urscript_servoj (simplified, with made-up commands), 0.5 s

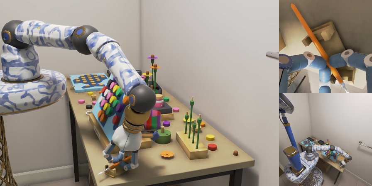R joints 44 85 -42 45 41 86 43, 332 -452 21, -21 34 -92, -47 -86 -21, 3, tips 0 -7 132, 12 8 132, -7 3 132. Torso joints 572. Base. Camera 126 -1337 535, 28 91 -30, 95 -30 -1
servoj([0.7687, 1.4773, -0.7350, 0.7788, 0.7221, 1.4930, 0.7426])
rq_move(249)
set_thumb([0.000, -0.007, 0.132])
set_index([0.012, 0.008, 0.132])
set_middle([-0.007, 0.003, 0.132])
set_torso([0.572])
set_base([0.000, 0.000, 0.0000])

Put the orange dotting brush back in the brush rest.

servoj([0.7692, 1.4789, -0.7348, 0.7768, 0.7223, 1.4929, 0.7435])
rq_move(239)
set_thumb([0.000, -0.011, 0.133])
set_index([0.015, 0.009, 0.133])
set_middle([-0.009, 0.004, 0.132])
